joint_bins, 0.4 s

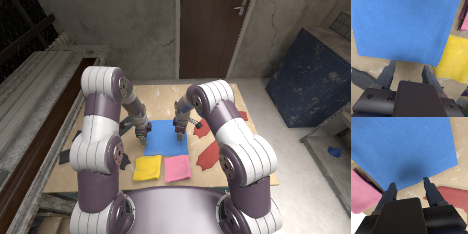R joints -21 37 29 82 0 34 -52, 461 -34 884, -1 0 -100, 96 -28 -1, 66. L joints -4 44 2 114 0 20 -86, 437 166 887, 0 0 -100, -100 -1 0, 66. Torso joints 730. Base. Head 0 52. Camera 18 1 1599, 62 0 -79, 0 -100 0

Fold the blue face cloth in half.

131 137 125 118 130 131 78 179 121 147 122 98 128 145 135 179 128 128 128 128 128 128
